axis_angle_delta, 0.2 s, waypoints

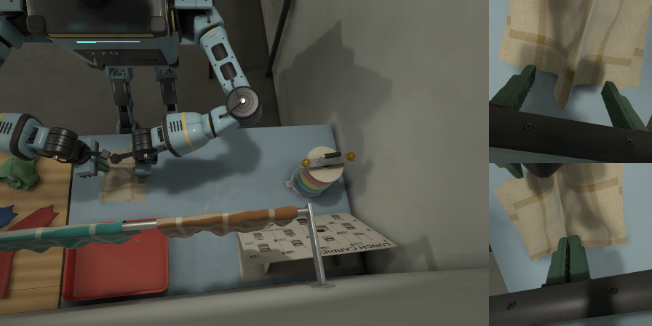R 441 -78 94, -1 25 -97, 100 2 0, 2. L 435 32 55, 1 -24 -97, -100 -3 0, 84. Base. Camera 832 252 1106, -35 13 -93, 9 99 10

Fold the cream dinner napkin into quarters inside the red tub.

right position: 0.0 0.0 0.0; gripper: 0.0
left position: 0.2 -0.4 -0.2; rotation: -1.00 0.08 0.00 2.5; gripper: 6.9
base: 0.0 0.0 0.0
